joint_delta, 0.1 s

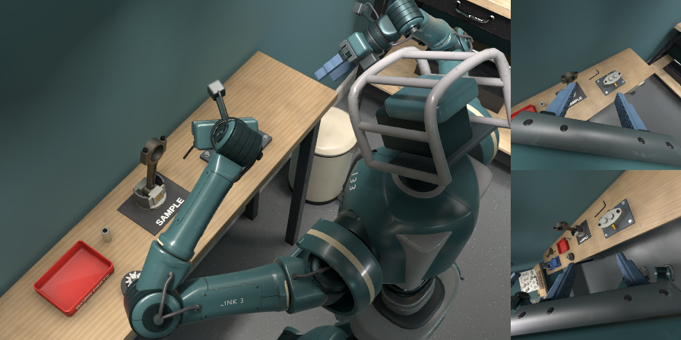R joints 69 59 -23 135 -79 91 83, 350 -163 330, 42 54 -73, -2 -80 -60, 70. L joints 102 60 -49 129 -85 88 35, 386 164 402, 64 -39 -66, -59 -80 -10, 68. Torso joints 426. Base. Camera -155 707 1320, 37 -46 -81, -74 -67 4

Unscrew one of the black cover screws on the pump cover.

R535420360419413556668488 L439525455524442496560489 B500500500
